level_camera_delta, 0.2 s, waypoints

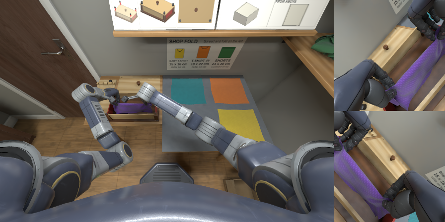R -129 616 416, 1 100 -4, -30 4 95, 0, tips 16 32 124, 21 47 124, 6 46 125, -12 47 122, -28 49 110. L -303 618 414, 0 100 -4, -29 -4 -96, 0, tips 16 -33 123, 21 -47 125, 6 -46 125, -13 -47 122, -27 -49 109. Base. Head 0 60. Camera 724, 0 87 50, 100 0 0

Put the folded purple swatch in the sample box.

R501510514504500501500t504535484i498481490m498490495r500501500l500501500 L500510514504500499500t503468485i498520489m499510494r500500500 B500500500
